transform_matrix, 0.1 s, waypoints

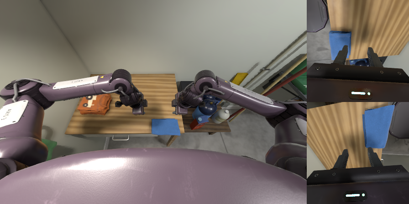R 420 -128 693, 26 15 -95, -96 4 -26, 50. L 420 62 693, 27 -15 -95, 96 4 26, 50. Base. Head 0 58. Camera 126 -1 1236, 53 0 -85, 0 -100 0
right matrix: 0.000 -0.964 0.265 0.420 -0.987 0.042 0.152 -0.128 -0.158 -0.262 -0.952 0.693; gripper: 0.050
left matrix: -0.002 0.964 0.265 0.420 0.987 0.045 -0.153 0.062 -0.160 0.261 -0.952 0.693; gripper: 0.050
base: 0.000 0.000 0.000
head: 0.000 1.012

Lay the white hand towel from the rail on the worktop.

right matrix: 0.000 -0.950 0.314 0.419 -0.990 0.044 0.131 -0.119 -0.138 -0.310 -0.941 0.731
left matrix: -0.004 0.951 0.310 0.418 0.991 0.046 -0.129 0.072 -0.137 0.307 -0.942 0.730
head: 0.000 1.005
